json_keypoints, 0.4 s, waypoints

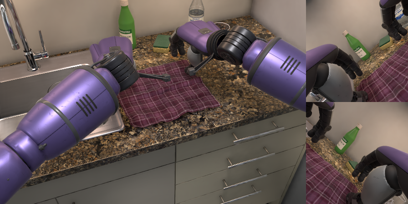R 1038 -91 42, 43 4 -90, 88 22 42, 57, tips 27 46 217, 42 131 219, 11 127 219, -18 71 110, -38 69 99. L 1016 153 42, 43 4 -90, -90 6 -43, 57, tips 27 -45 217, 42 -125 220, 11 -130 219, -17 -71 113, -38 -68 99. Camera 113 202 713, 73 -13 -67, -21 -98 -4
{"right": {"points": [987.3, -96.0, 150.1, 1004.5, -99.6, 25.3, 1072.4, -82.6, 58.1], "thumb": [27.2, 45.7, 217.1], "index": [41.7, 130.9, 219.2], "middle": [11.2, 127.5, 219.3], "ring": [-17.6, 71.5, 109.9], "little": [-38.1, 69.4, 99.0]}, "left": {"points": [964.1, 147.8, 150.6, 981.1, 154.8, 25.9, 1050.4, 150.5, 58.8], "thumb": [26.8, -44.6, 217.1], "index": [41.6, -125.0, 219.6], "middle": [11.1, -130.4, 219.4], "ring": [-17.4, -70.6, 112.6], "little": [-37.6, -68.5, 99.2]}}

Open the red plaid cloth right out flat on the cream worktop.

{"right": {"points": [1007.3, -96.3, 146.9, 1006.1, -103.9, 15.3, 1103.6, -79.5, 58.4], "thumb": [26.1, 17.1, 216.8], "index": [41.7, 132.9, 219.1], "middle": [11.1, 133.4, 219.3], "ring": [-17.5, 70.1, 116.1], "little": [-37.2, 69.4, 102.8]}, "left": {"points": [985.3, 152.4, 148.7, 982.9, 159.1, 17.3, 1082.3, 153.5, 59.8], "thumb": [26.2, -18.2, 217.2], "index": [41.3, -133.1, 219.2], "middle": [10.9, -133.2, 219.2], "ring": [-17.4, -70.6, 115.4], "little": [-37.3, -68.1, 104.1]}}
